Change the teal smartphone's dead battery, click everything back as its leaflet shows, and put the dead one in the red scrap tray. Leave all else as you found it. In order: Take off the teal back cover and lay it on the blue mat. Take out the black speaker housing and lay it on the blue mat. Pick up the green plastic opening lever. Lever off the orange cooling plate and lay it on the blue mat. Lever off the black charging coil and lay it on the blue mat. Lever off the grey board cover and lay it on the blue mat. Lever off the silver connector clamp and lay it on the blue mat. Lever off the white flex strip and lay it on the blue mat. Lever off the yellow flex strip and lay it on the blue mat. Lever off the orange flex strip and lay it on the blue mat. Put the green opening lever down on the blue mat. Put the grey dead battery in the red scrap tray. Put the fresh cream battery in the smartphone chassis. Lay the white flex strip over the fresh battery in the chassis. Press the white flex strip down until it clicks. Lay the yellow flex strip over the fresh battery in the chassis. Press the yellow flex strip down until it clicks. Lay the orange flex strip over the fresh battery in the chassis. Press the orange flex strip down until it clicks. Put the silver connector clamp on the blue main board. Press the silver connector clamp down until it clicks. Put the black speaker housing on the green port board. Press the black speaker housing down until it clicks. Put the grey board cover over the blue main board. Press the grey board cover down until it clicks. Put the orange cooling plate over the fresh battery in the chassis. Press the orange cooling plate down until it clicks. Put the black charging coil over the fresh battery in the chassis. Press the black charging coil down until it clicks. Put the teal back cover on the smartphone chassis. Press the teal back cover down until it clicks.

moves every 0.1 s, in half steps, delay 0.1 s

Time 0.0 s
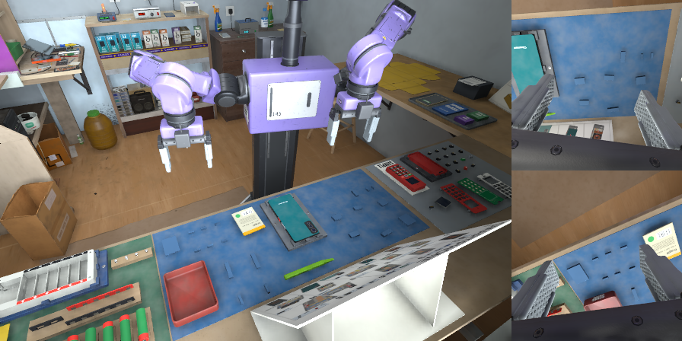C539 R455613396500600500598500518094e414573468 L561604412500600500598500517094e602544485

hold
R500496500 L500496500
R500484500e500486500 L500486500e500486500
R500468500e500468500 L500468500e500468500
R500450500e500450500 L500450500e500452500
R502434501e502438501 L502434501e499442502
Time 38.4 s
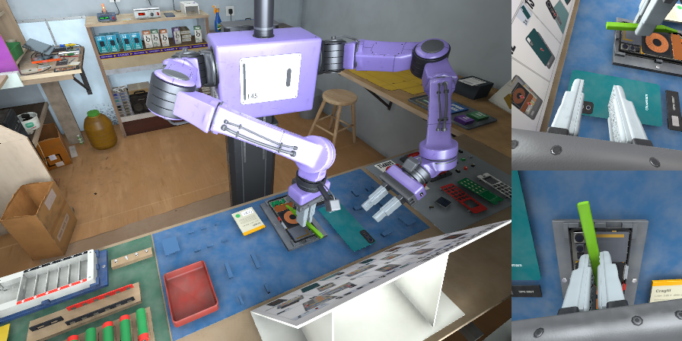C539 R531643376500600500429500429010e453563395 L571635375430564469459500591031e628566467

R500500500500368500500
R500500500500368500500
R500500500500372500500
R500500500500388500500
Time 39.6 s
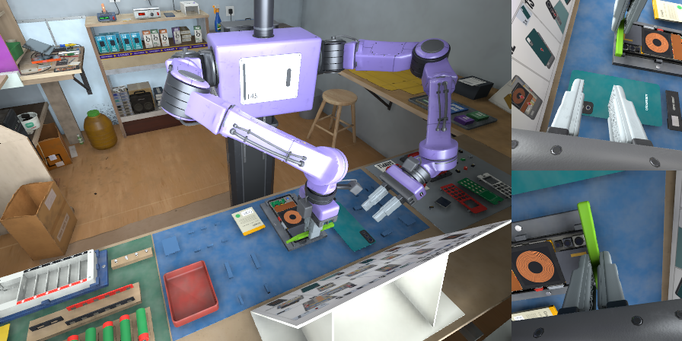C539 R535645365500600500541501409010e462565396 L571635375430564469459500591031e628566467

R509552477
R502540492
R499526497500500500514
R500514500
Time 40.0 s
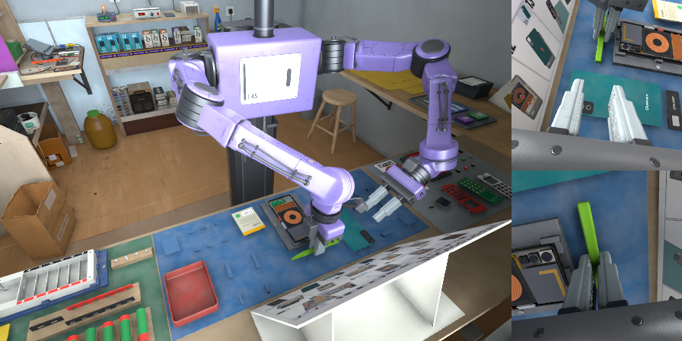C539 R538653360500600500541500409010e467572397 L571635375430564469459500591031e628566467

hold
hold
hold
hold
R500496500
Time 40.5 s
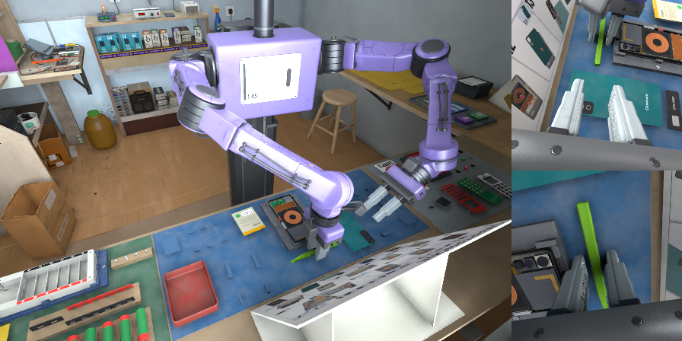C539 R538655360500600500541500409024e467573397 L571635375430564469459500591031e628566467

R500490500
R500474500
R497458501
R490444501498506499500
R476440502500512500500
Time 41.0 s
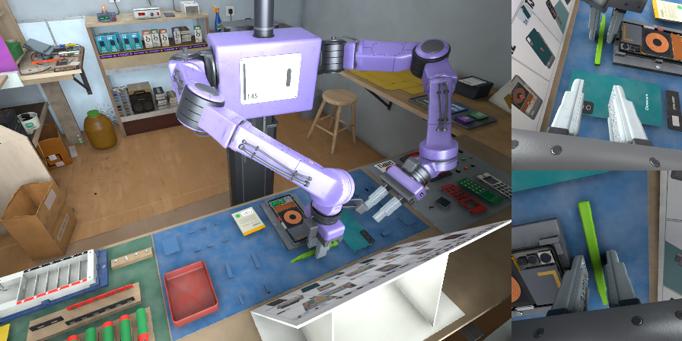C539 R537651360500600500541500409024e466570397 L571635375430564469459500591031e628566467

R453448505500524500500
R433462507500534500500
R415474505500544500500
R405482506500548500500 L497500498
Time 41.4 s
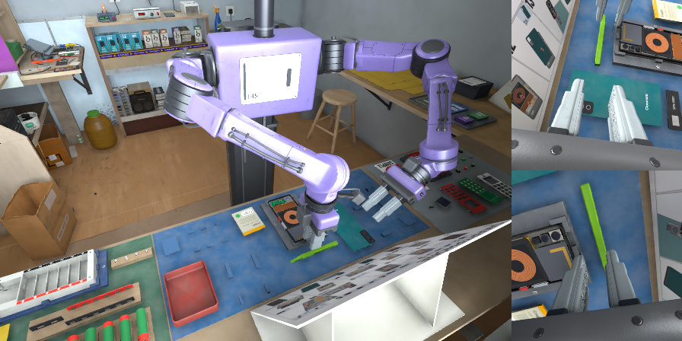C539 R531643361500600500529500404024e456564396 L571635375430564469459500591031e628566467

R401486506502550501500 L487500495
R400488508502552501500 L470502487
R400490508502552501500 L444506476
R398490507502552501500 L419510464e466504447
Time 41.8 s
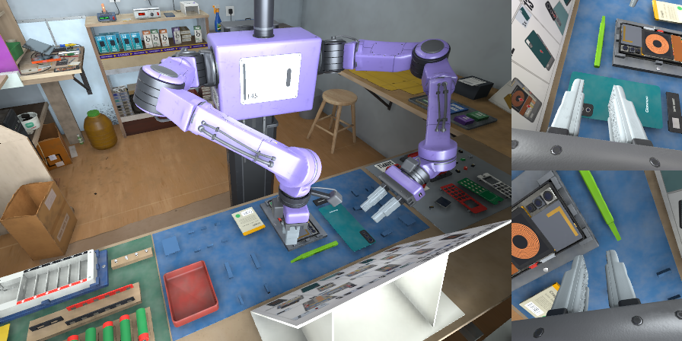C539 R518641361500600500506500400024e445561395 L570635374430564469459500591031e627566466

R398490507500552500500 L397512455e456508437
R398490507500552500500 L385512450
R400490508502552501500 L380512447
R400490508502552501500 L378514446
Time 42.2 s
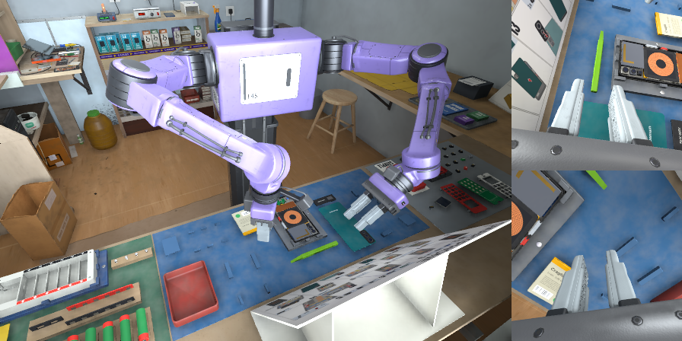C539 R502639362500600500478500402024e430559398 L556637368430564469460500591031e621567457

R403488507502550501500 L382512448
R409490509502548501500 L388512450
R424492506500540500500 L407510461
R446494505500532500500 L430508470
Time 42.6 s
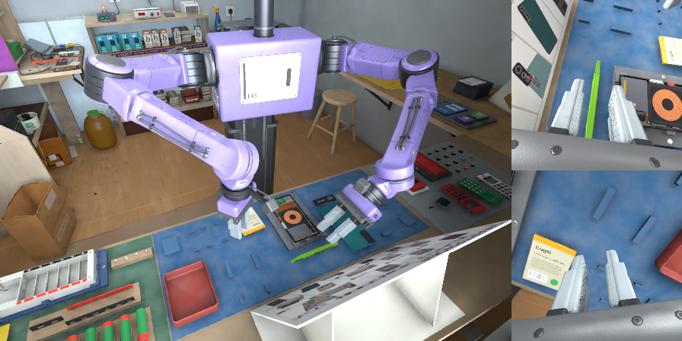C539 R485638364500600500450500413024e414558404 L536639359430564469460499591031e607568443

R467496504500536500500 L459504483
R485496502501550503500
R495498501501576503500
R498500499501600503500 L498500499
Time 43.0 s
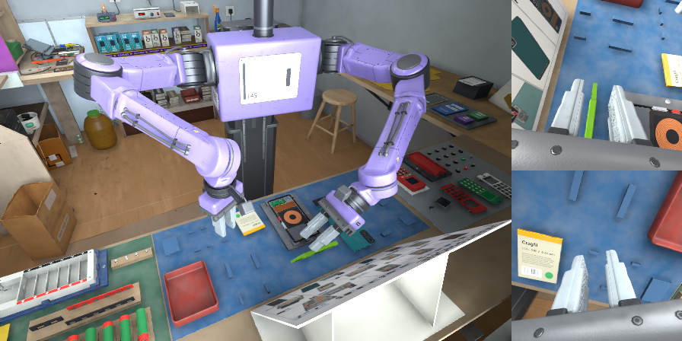C539 R480637364501600500436500423024e411558406 L529640356430564469459500591031e603569441

R500500500500618500500
R500500500500626500500
R500500500500630500500
R500500500500630500500
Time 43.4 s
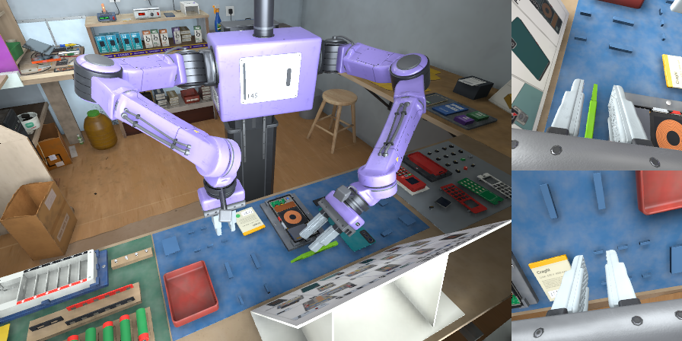C539 R480637364500600500405500470024e410559406 L529640356430564469459500591031e603569441

R500500500500632500500
R500500500500632500500
R499500502500630500500
R500500500500628500500
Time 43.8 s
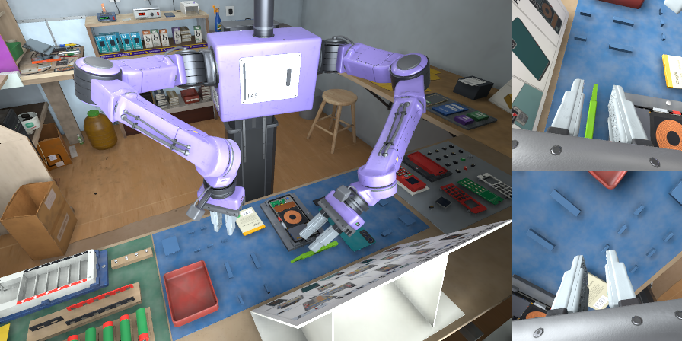C539 R480637364500600500411500547024e410561406 L529640356430564469459500591031e603569441

R500500500500610500500
R500500500500590500500
R500498500500558500500
hold
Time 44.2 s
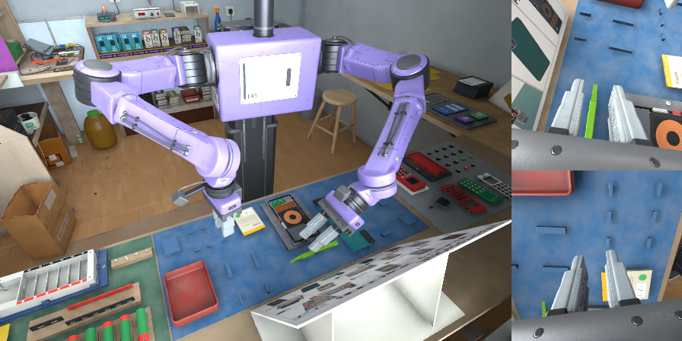C539 R480637364500600500447500585024e409562406 L529640356430564469459500591031e603569441

hold
hold
hold
hold
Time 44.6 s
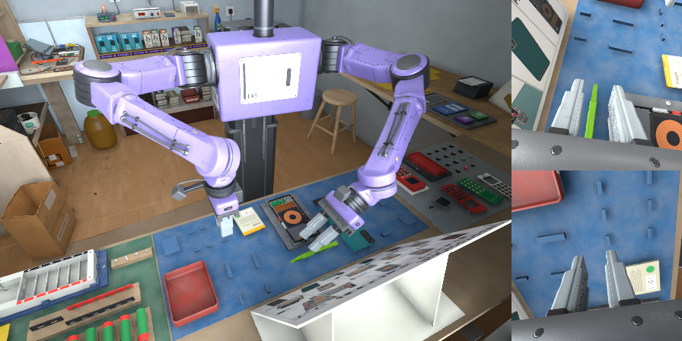C539 R480637364500600500459500591024e409562406 L529640356430564469459500591031e603569441

L499512502500500500497
L499528502
L498548503e498538496
L499560502500502500500
L499558502
